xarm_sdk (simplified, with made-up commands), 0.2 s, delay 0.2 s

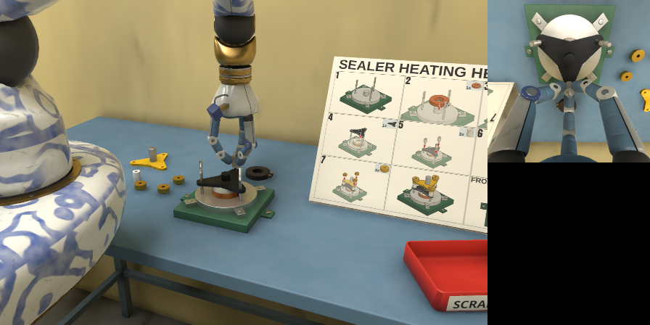R 424 -150 89, -1 0 -100, 49 87 0, 10, tips 0 -13 146, 12 7 146, -11 7 146. Base. Camera -280 -458 404, 85 35 -39, 38 -92 0
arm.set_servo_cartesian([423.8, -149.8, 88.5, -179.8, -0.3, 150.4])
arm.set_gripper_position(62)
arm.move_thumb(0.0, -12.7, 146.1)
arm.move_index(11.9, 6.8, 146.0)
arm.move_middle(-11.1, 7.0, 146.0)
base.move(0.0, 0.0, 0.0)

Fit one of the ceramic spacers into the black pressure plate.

arm.set_servo_cartesian([423.7, -149.0, 78.6, -179.8, -0.2, 150.4])
arm.set_gripper_position(53)
arm.move_thumb(0.0, -13.9, 146.1)
arm.move_index(12.0, 7.7, 146.1)
arm.move_middle(-12.0, 6.9, 146.0)
base.move(0.1, 0.1, 0.0)
